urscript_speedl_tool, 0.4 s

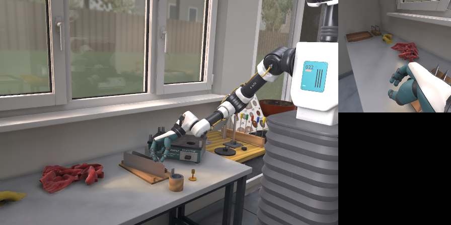R -25 485 1223, -11 82 -56, -98 0 21, 15, tips 15 32 124, 24 62 125, 7 61 125, -10 40 66, -21 39 60. Base. Camera 1394, 1 22 98, 100 -4 0

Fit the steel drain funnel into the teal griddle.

speedl(in_tool([-0.052, -0.048, -0.003, -0.43, 0.14, 0.55]), a=5)
rq_move(214)
set_thumb([0.000, 0.000, 0.000])
set_index([0.000, 0.000, 0.000])
set_middle([0.000, 0.000, 0.000])
set_ring([0.000, 0.000, 0.000])
set_little([0.000, 0.000, 0.000])
set_base([0.000, 0.000, 0.000])
